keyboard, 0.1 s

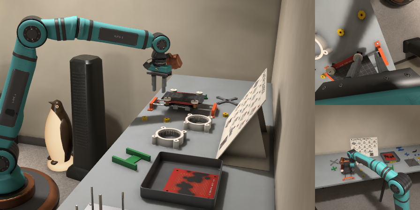R 17 572 1731, 1 100 0, -87 0 49, 40. Base. Camera 687, 1 35 94, 100 -2 0

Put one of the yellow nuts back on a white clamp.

> a13 s20 q10
